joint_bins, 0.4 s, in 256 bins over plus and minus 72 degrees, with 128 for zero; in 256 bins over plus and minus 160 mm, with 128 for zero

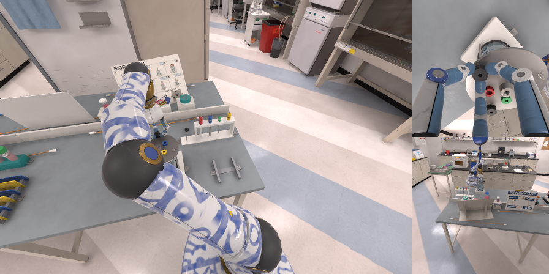R joints -69 46 -73 79 43 86 166, 505 237 206, 0 0 -100, -98 -21 1, 19, tips 0 -17 146, 15 9 146, -15 9 146. Torso joints 528. Base. Head -12 48. Camera 17 135 691, 66 -14 -74, -21 -98 0

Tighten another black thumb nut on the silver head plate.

131 121 139 127 119 124 74 43 128 120 131 136 133 131 120 134 131 127 128 128 128 128 128
